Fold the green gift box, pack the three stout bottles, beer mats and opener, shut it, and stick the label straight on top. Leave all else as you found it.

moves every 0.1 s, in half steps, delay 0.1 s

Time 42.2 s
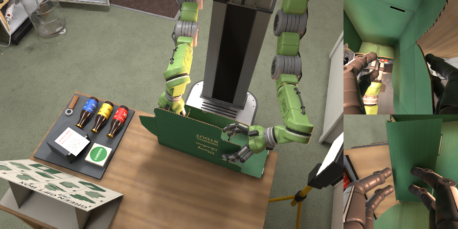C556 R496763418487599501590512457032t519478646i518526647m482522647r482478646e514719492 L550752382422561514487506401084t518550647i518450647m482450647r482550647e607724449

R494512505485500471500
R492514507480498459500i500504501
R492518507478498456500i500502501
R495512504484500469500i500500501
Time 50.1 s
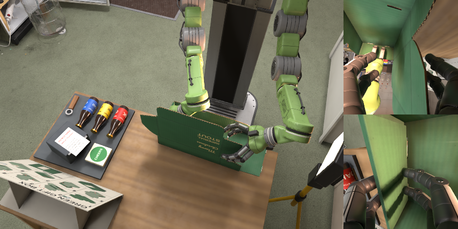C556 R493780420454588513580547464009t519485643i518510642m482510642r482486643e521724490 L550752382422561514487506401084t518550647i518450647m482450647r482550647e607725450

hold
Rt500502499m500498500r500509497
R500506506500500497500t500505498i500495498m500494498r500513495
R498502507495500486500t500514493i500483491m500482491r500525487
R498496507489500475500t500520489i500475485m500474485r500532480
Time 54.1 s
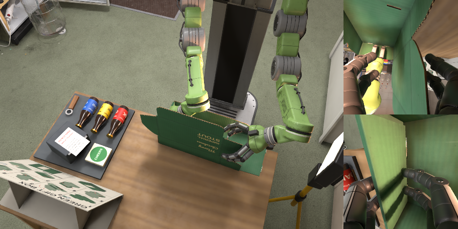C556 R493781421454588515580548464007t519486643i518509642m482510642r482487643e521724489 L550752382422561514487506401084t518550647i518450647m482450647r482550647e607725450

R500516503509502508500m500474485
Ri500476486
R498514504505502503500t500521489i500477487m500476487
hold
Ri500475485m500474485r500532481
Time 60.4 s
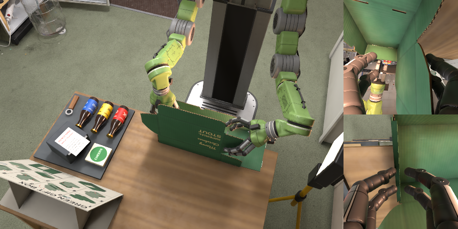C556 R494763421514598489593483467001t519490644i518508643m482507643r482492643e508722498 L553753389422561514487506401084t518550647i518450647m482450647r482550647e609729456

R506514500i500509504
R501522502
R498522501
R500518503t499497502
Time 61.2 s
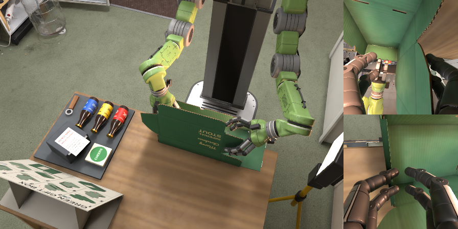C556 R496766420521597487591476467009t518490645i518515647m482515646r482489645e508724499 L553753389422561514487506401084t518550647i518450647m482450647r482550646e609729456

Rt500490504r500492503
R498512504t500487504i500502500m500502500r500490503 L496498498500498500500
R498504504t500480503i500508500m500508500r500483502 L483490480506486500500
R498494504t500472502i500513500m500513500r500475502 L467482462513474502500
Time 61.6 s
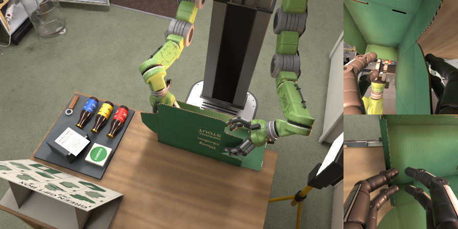C556 R496765420521597487591476467010t518489646i518515647m482515646r482488646e508724498 L553753389422561514487506401084t518550647i518450647m482450647r482550647e609729456

R500486503t500467500i500517500m500517501r500470500 L465476456514468504500
R504480502500500503500t500467496i500518500m500519500r500469497 L479476457511470504500
R526482493506500516500t500477496i500519500m500519500r500484498 L527480461504482502500
R547488483513500531500t500495500i500515500m500515500r500495500 L579486466
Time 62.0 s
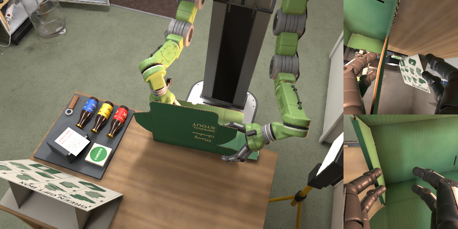C556 R496762420518598488592479467067t518450646i518534647m482534647r482454646e510722497 L547748378419559503508516402084t518550647i518450647m482450647r482550647e608726451

R553498478515500529500t500506502r500503501 L606492466500498500500
R547508478511500522500t500509502 L603500469503496497500t500497500i500502500m500503500r500497500
R537518481508500512500t500506501 L574508481510482484500t500492500i500508500m500508500r500491500
R529522485t500503500 L543512494516464470500t500488500i500511500m500512500r500488500
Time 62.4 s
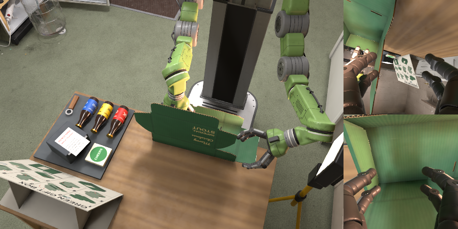C556 R506763415499600497594500466077t518452647i518545647m482545647r482453647e516719491 L568748371420560500513517402082t518549647i518451647m482451647r482549646e615723448

R526524488502500499500 L527512503522456462500i500511500m500512500r500488500
R525524489502500499500 L522514504523452459500t500494500i500511500m500511500r500495500
R526526488502500499500 L523516502523452459500t500496500i500505500m500505500r500495500
R524532487 L526518499524452458500t500496500i500505500m500504500r500496500
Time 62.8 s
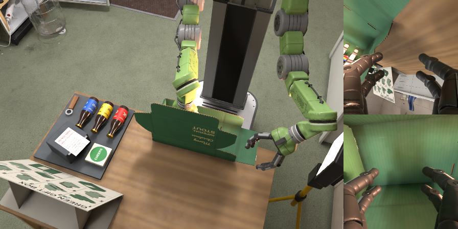C556 R511768412499600500594501466076t518454647i518546647m482546647r482454647e517720488 L574751370438578490545524414060t518538647i518462647m482463647r482537647e613724451

R516538491 L526518499525452459500t500499500i500502500r500498500
R510542496499500498500 L521514500522456462500t500496499i500508499m500508499r500493499
R508544501 L511506501513474475500t500498500i500501500m500501500r500498500
R507544502 L503500503505490490500t500496499i500505499m500504499r500495499
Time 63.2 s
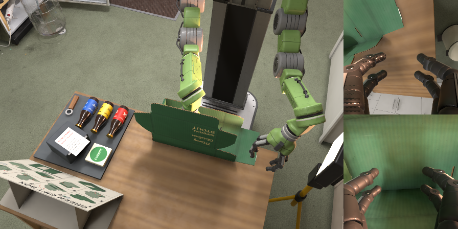C556 R516777410500600501594500466076t518454647i518546647m482546647r482454647e519723487 L581756370470595489579519442050t518534646i518469647m482469646r482533646e607720450

R505534503 Lt500500501i500498500m500497500r500501500
R503526503 Li500498500m500498500
R501524504 Lr500502501
R498526507m500501500
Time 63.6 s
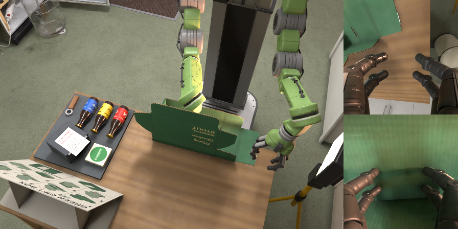C556 R517784410500600500594500466075t518454647i518546647m482545647r482454647e519725487 L581756370472595490581518444048t518533647i518469646m482468646r482531646e607720450

R498526507i500501500
R498526507
Rm500502500r500501501 L497502497
Rr500502501
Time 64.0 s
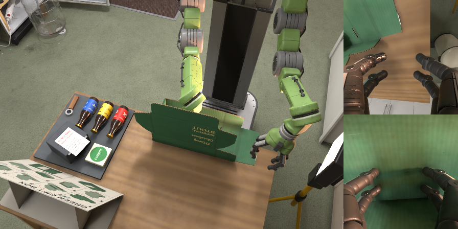C556 R517784410500600499594499466075t518454646i518545646m482545646r482453646e519725487 L581756370472595490581518444050t518533647i518467646m482467646r482533647e607720449

Ri500502501
Rm500503500
L499500498
Rm500503501r500503502 L499502496
hold
Ri500503502m500504501
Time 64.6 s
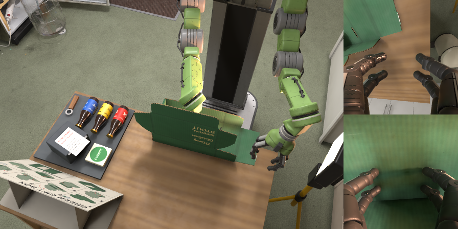C556 R517784410500600499594500466075t518454646i518545646m482545646r482453646e519725487 L581756370472595490581518444050t518533647i518467646m482467646r482533647e607720449

hold
hold
R498506507t500498500i500505501m500506500r500501501 L476516494497502497500
R494490508i500506501 L455532488498504494500
R475486514503494500500m500502500r500499501 L447536488496504493500
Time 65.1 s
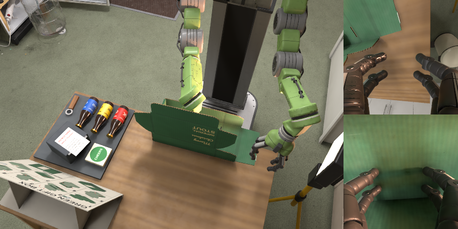C556 R517784410500600500594500466078t518453647i518548647m482549647r482455647e519725487 L578759369473596489580516443050t518533647i518467647m482467646r482533647e605721448

R456490520500490500500i500501500m500499500r500498500 L450532491495504494500
R469504519500492500500i500498499m500497500 L454534495495504497500
R489516512r500499499 L459542499495504497500
R500522506r500499499 L469558501
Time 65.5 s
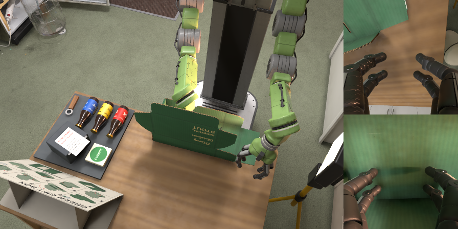C556 R510784413500600500596500471081t518452647i518549647m482549647r482453647e517726490 L568767366477597488579512440050t518533647i518467647m482467646r482533647e600722447

R501526504500500500500i500499500 L479566510497498500500
R500526506 L490540538498484501500
R500526506 L497508566501470504500
L499496581502464506500
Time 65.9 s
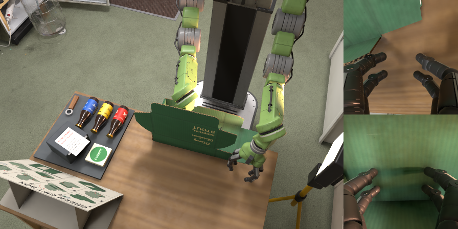C556 R511784413500600499596499471080t518452646i518548646m482547646r482451646e517726490 L564777371478596485583511446050t518533647i518467647m482467646r482533647e600728456

L496498583502464506500
Rm500501500r500501501 L486500581505470506500
L475500578505480506500
Rm500501501r500501502 L463500570502492506500
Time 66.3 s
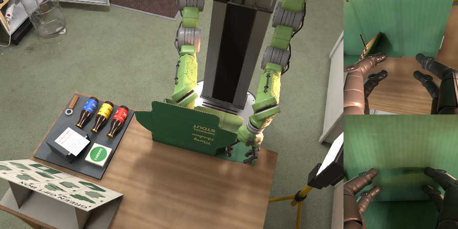C556 R511784413500600499596499471080t518452646i518548646m482547646r482451646e517726490 L563776387477596482593515466049t518533647i518468647m482467646r482533647e602733469

L450500562502498506500i500498500
Ri500501502 L436500545
Rm500502501 L426500522i500499500
L427504489
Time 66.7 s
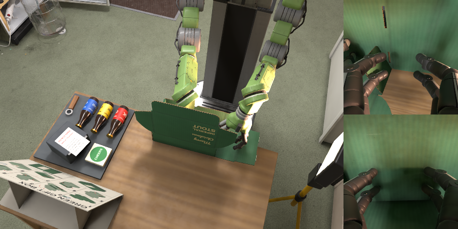C556 R511784413500600499596500471079t518452646i518548646m482547647r482451646e517726490 L553775400475595482593519470051t518533647i518467646m482468646r482533647e602734478

L436504466m500498501
L460502469
Rm500502500 L489498488
L521478518
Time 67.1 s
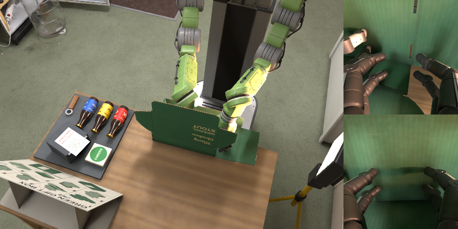C556 R510784413500600499596499471080t518452646i518548647m482548647r482452646e517726490 L540776396475595483593519470051t518533647i518467646m482468647r482533647e596732471

L545456543m500498500
L562442544499498496500
L573440535498494489500
Ri500501501 L578458541496488477500e522500537
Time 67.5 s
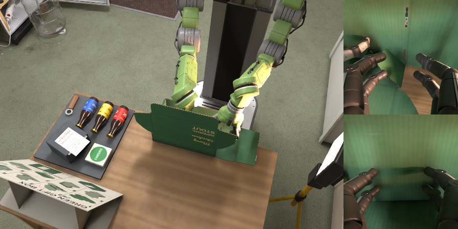C556 R510784413500600499596499471080t518452646i518548647m482548647r482452646e517726490 L550766404477595481594517471051t518533647i518467646m482466647r482533647e602732479

L584482554494480466500m500501500
L588492561493476458500
L586494565494478460500
Rm500502499 L567500580496486474500
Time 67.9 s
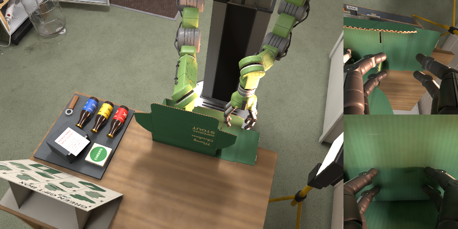C556 R510784413500600499596499471080t518452646i518548647m482548647r482452646e517726490 L567762414499597475598496482051t518533647i518467646m482467647r482533647e606732488

L545512591
L529540579
Rm500499500 L518570554
L507586520503500497500
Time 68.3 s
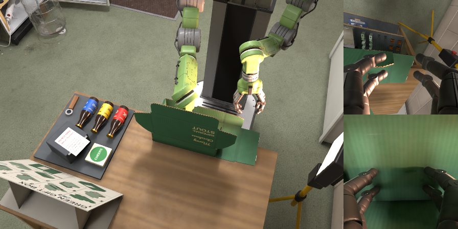C556 R511784413500600499596500471080t518452646i518548647m482550646r482452647e517726489 L577765432511596473598486489051t518533647i518467646m482467647r482533647e617732503

L499582493
L496548459501506504500
L493512434504512510500
Rr500501501 L484492427512516516500
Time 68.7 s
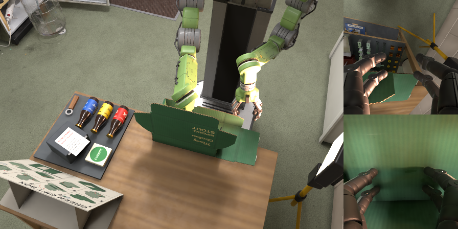C556 R511784413500600499596500471080t518452646i518548647m482548646r482452647e517726489 L578780429509596474598487486051t518533647i518467646m482467647r482533647e617737503

L470488428521518518500
L453488437526518520500
L438490450527514519500m500499499
L433494460526508515500e459482416
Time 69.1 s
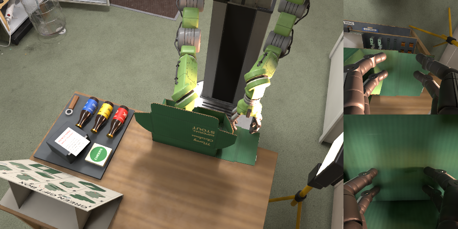C556 R511784413500600499596500471080t518452646i518548647m482548646r482452646e517726490 L570778416493599490596504472051t518533647i518467646m482468647r482533647e607734486

Re501500504 L431498467522502510500e458484425
L428500491514500504500
L429500516506500500500i500499500
L445502537
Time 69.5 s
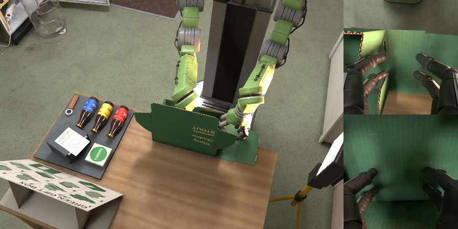C556 R511784413500600499596500471079t518452646i518547647m482548646r482451646e517725490 L557778411487599503595514471050t518533647i518468646m482467646r482533647e601731475

Ri500502500r500502501 L462502544
Ri500502501r500502502 L477504541
L495504525
L519500489501500502500
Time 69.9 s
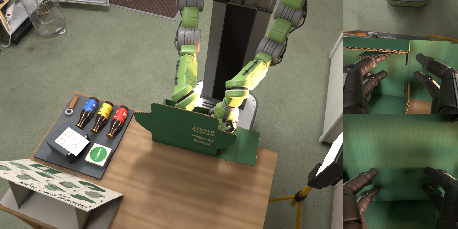C556 R510784413500600499596500471080t518452646i518548646m482548646r482452646e517726490 L548778420487599503595513471050t518533647i518467646m482467646r482533647e599732479

L541496456
L563494456498500501500
L571494472
L546496489
